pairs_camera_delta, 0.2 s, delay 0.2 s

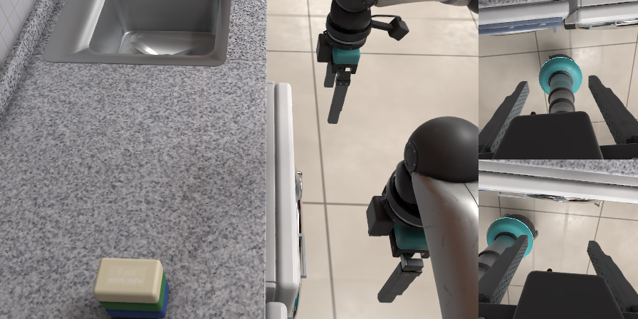R 169 -112 827, 0 59 80, 4 -80 59, 80. L 185 132 586, 0 59 81, 4 -80 59, 80. Camera 1697, 0 -59 -80

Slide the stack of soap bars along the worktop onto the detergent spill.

R: position x=-5 y=+6 z=-2 rotation rx=+0.0 ry=-1.6 rz=+1.2 | L: position x=+0 y=+4 z=-4
